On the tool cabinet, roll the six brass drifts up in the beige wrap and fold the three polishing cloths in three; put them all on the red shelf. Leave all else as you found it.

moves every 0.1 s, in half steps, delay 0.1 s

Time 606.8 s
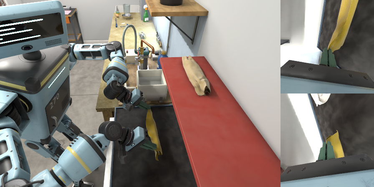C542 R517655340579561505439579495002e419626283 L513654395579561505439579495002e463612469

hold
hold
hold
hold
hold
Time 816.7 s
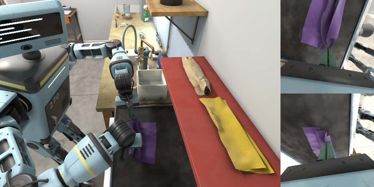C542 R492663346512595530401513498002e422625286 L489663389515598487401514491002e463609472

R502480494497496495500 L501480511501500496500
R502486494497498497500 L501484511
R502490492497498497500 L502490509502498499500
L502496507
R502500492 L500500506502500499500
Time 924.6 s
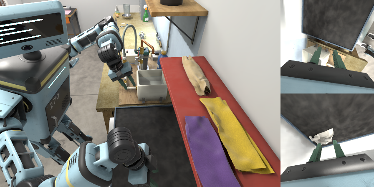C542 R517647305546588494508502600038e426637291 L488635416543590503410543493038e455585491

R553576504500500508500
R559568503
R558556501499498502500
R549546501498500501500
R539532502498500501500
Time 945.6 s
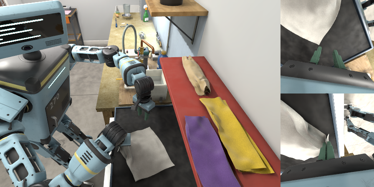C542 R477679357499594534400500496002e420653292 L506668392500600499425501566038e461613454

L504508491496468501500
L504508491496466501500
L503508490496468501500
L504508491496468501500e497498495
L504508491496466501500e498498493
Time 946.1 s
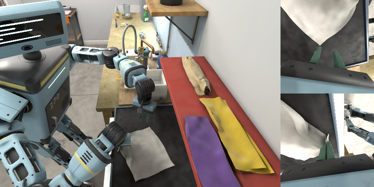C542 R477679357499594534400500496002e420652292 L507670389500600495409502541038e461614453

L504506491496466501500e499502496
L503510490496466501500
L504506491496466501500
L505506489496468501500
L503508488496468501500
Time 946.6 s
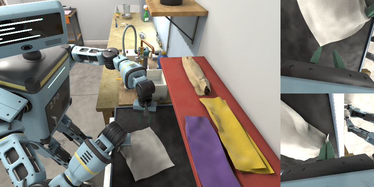C542 R477679357499594534400500496002e420652292 L508672387501600491400502509038e460615452

L503508490496466501500
L504508493496466501500
L506510493496466501500
L506510493496466501500
L505514489496468501500
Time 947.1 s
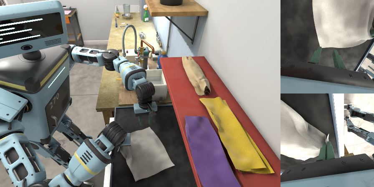C542 R477679357499594534400500496002e420652292 L509675384504599488403501477038e460617452

L506522487496472501500e498506491
L505528489496478499500
L506526491497482497500
L506520493496486499500
L503516495498490499500
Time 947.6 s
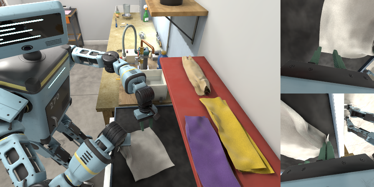C542 R477679357499594534400500496002e420653292 L511681381508599485410500456038e460620450

L501508496
hold
hold
L498506501
L498510501498500499500
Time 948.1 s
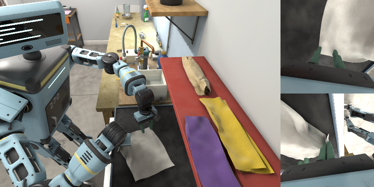C542 R477679357499594534400500496002e420653292 L511683381508599485412500453038e460621450

L498508499
hold
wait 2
L500502500
L500504500
L500504500
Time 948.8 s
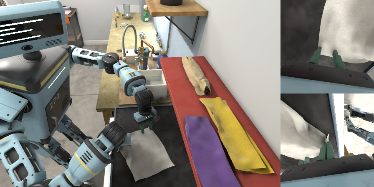C542 R477679357499594534400500496002e420653292 L511684381508598484412500453038e460622451

L500504500
L500506500
L500506500
L500500500
hold
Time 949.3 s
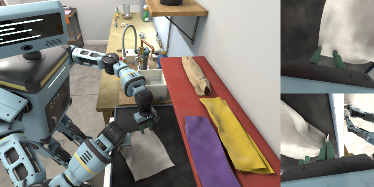C542 R477679357499594534400500496002e420653292 L511685381508598484412500453038e460622451

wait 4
L500500500500500500492
L499502502
L499504502
L500508500
hold
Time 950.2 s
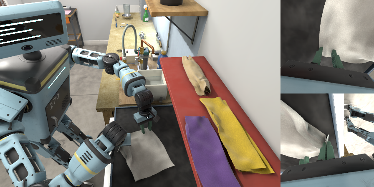C542 R477679357499594534400500496002e420653292 L510685381509598484412500453030e460622451

hold
hold
L500508500500500500504
hold
L500508500499500502497
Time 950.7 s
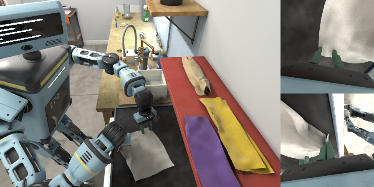C542 R477679357499594534400500496002e420653292 L510685381509598484412500453034e460622451

hold
L500508500
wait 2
L500508500502500501492
hold
L498506499
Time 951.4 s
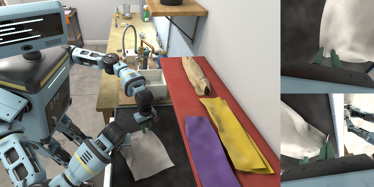C542 R477679357499594534400500496002e420653292 L511685381509598484412500453023e460622450

hold
hold
hold
L500506500500500500504
hold
hold
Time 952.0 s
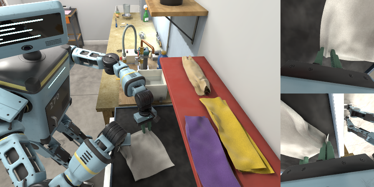C542 R477679357499594534400500496002e420653292 L511685381509598485412500453027e460622450

L500506500499500502497
hold
L500506500500500500500
hold
hold
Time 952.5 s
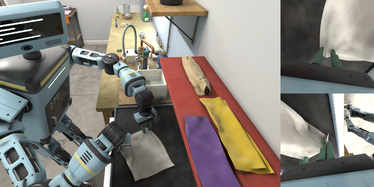C542 R477679357499594534400500496002e420653292 L511685381509598484412500453024e460622450

L498506499500500500492
hold
hold
L500508500
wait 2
L500506500499500502504
hold
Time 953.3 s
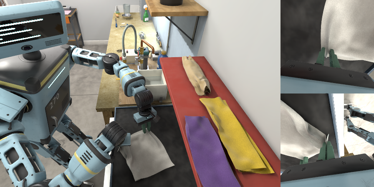C542 R477679357499594534400500496002e420653292 L510685381509598484412500453016e460622451

L500506500500500500497
hold
hold
hold
hold
L500506500500500500493
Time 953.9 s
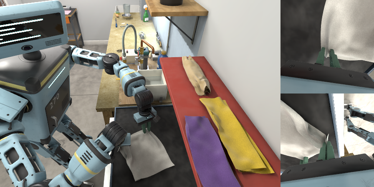C542 R477679357499594534400500496002e420653292 L510685381509598484412500453017e460622451

L500508500
hold
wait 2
L499506502
hold
L502506501
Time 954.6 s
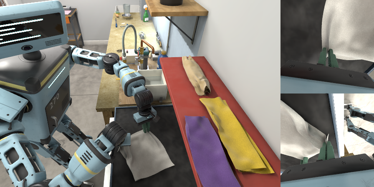C542 R477679357499594534400500496002e420653292 L510685381509598484412500453009e460622451

hold
hold
L502506501500500500495
L502506501500500500495
hold
L501508502
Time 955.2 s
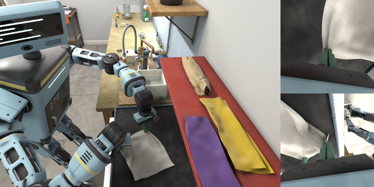C542 R477679358499594534400500496002e420653292 L510685381509598484412500453002e460622451

hold
L501506502
hold
hold
hold
hold
hold
hold
hold
L501508502
hold
hold
L501506502
hold
hold
hold
hold
hold
hold
L501508502
hold
hold
hold
L501506502
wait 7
L501508502
hold
hold
hold
L501506502
hold
hold
hold
hold
hold
hold
L501508502
hold
hold
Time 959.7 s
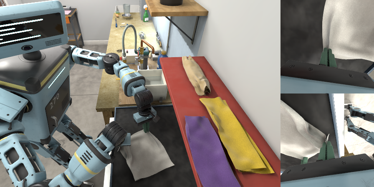C542 R477679357499594534400500496002e420653292 L510685381509598484412500453002e460622451

hold
hold
L501506502
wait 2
R503500497 L501500504502496501500
R506500493 L498494508502490501500
R508498492499498502500 L495484511502484501500
R511498490500496500500 L493478513502482501500
R513500491 L491482512502480501500
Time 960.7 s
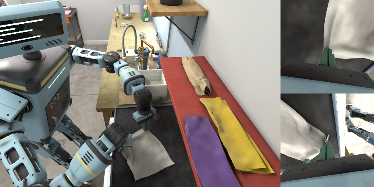C542 R479679356498594534400500495002e421652293 L509682383510599486417500444002e461620454

R513500491500498500500 L487488509500478500500
R512500493 L487494509500478500500
R510500494 L488496507500476500500
R507500496 L488498507499474502500
R508500494 L487498509499476502500
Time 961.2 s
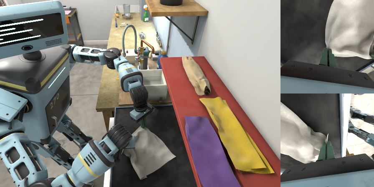C542 R482679354498594534400500494002e422651293 L506680385512599489432500427002e462617458

R510502494 L487498509500476500500e501486511
R510502494500498500500 L485498509500474500500
R510500494 L485498509500474500500
R509500496 L485500509502476501500
R509500496 L485500509502476501500
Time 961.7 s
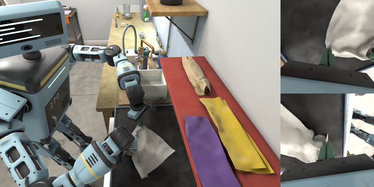C542 R484679353497594534400500493002e423651294 L502679387515599492451501413002e462614461

R507500496 L485500509500476500500
R505500495 L483500508500476500500
R505498495 L484498506500474500500
R505498495 L481498507500476500500
R505498495500498500500 L478498506500478500500e500486506
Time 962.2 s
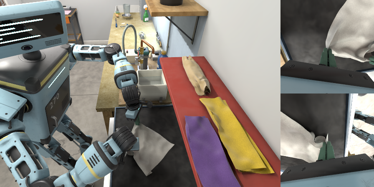C542 R486678351498594534400500493002e423650294 L497679389517599496472501404002e463613463

R503500497 L474500505500480500500e501484504
R501500496 L470500504499482502500
R497498497 L468498504499482502500
R497496497 L470496502500480500500
R492498498 L470500502502480501500
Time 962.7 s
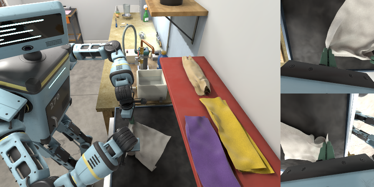C542 R486678350497594534400500492002e424650294 L490678391517599499490500400002e463610465

R490500497 L469500500502482501500
R488500497 L469500500500486500500
R488500499 L469500500500490500500
R484498500 L469500500500494500500
R482498499 L469500498500496500500
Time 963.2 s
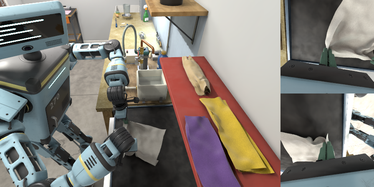C542 R483678350497594534400500492002e421650292 L481678391517598501502501400002e462608465

R480500497 L469500498e498490499
R478502496 L469500498499498502500e497490497
R476500498 L469502498499496502500
R475500500 L469502498
R476502498 L469502498500498500500
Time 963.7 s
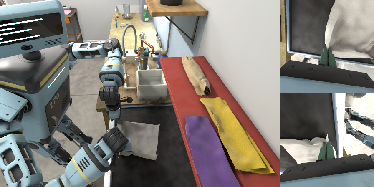C542 R477678349497594534400500492002e417650289 L473679390517599501505500400002e462607464

R478500498 L469500498
R480500499 L471500499500498500500
R484500500 L478500498
R487500501 L484500498500498500500
R490500499 L488502499
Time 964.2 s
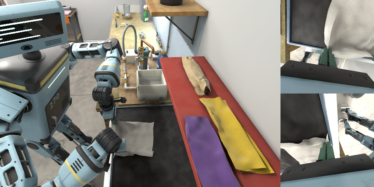C542 R472678349497594534400500493002e413650286 L466678390517599501507500400002e462606463

hold
L498500499
hold
hold
R500500500500500500528 L500500500500500500528
hold
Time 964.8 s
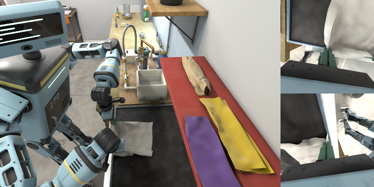C542 R471678349497594534400500492003e413650286 L465679389517599502507500400011e462606463

hold
hold
hold
hold
hold
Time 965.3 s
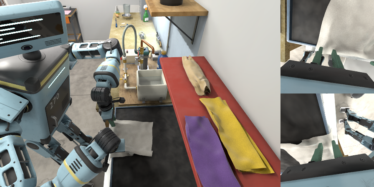C542 R471678349497594534400500492030e413650286 L465679389517599502507500400030e462606463

hold
hold
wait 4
R501490498498500499500 L498490501500506500500
R501480498 L496476501500514500500
R503470497496502501500 L493466502500520500500
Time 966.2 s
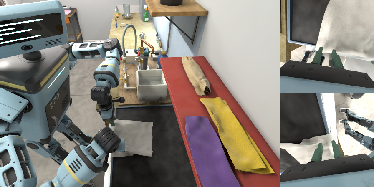C542 R471675349498594533400500492030e414649286 L465676390517599501502500400030e462605464

R503468495494502500500 L493466504501526498500
R504478493493498496500 L492476506505530497500e497476505
R503490495494496492500 L494488507510530494500
R503496495494496490500 L497496503514530493500
R505496495495498488500 L497496503515532491500
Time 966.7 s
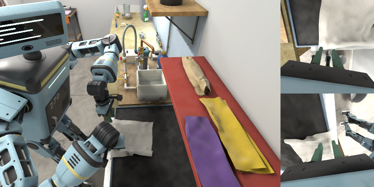C542 R472670347502596528400504491030e415647286 L463671391521598502476507403030e461600464

R505498495494498490500 L497498503515532491500
R503498495494496490500 L497498503515530491500
R503498495494496490500 L499500504515530491500
R505500495494496490500 L499500504513530491500
R505500495494496490500 L497498505513532491500
